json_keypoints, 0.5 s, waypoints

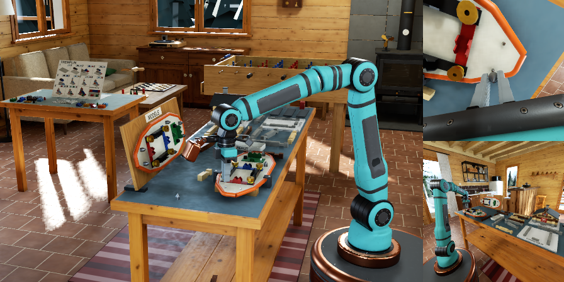R 708 167 78, 0 0 -100, -17 99 0, 15. Base. Camera 965 1904 735, -11 -95 -28, -99 12 0
{"arm": {"points": [707.5, 166.8, 197.7, 710.9, 149.6, 77.7, 705.0, 184.0, 77.7]}, "base": [0.0, 0.0, 0.000]}

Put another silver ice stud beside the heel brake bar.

{"arm": {"points": [707.7, 166.3, 173.3, 709.5, 156.3, 53.4, 706.3, 176.0, 53.3]}, "base": [0.1, -0.6, 0.000]}
